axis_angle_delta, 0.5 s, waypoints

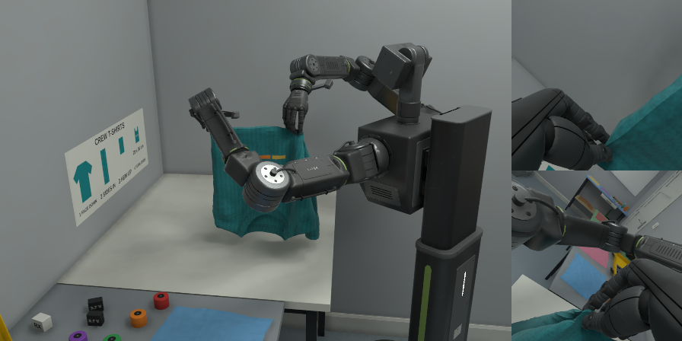R 269 225 388, -6 10 -99, -47 87 12, 0, tips 12 34 105, 18 45 106, 1 44 106, -10 39 102, -23 40 92. L 468 376 388, 34 -30 -89, -66 60 -46, 0, tips 12 -31 105, 18 -45 106, 1 -43 106, -11 -38 102, -23 -39 92. Base. Camera -674 1262 775, 69 -63 -34, -68 -73 -3

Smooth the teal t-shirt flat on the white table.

right position: 0.0 -0.1 0.0; rotation: -0.06 -0.98 -0.20 0.1; thumb: 0.5 3.5 -2.0; index: -0.2 -2.0 -1.0; middle: 0.3 -1.0 -0.6; ring: 0.0 -0.1 0.0; little: 0.0 0.1 0.0
left position: 0.1 0.0 -0.1; gripper: 0.0; thumb: 0.5 -3.6 -2.0; index: -0.3 2.3 -1.1; middle: 0.4 1.3 -0.7; ring: 0.0 -0.1 0.0; little: 0.0 -0.1 0.0
base: 0.0 0.0 0.0
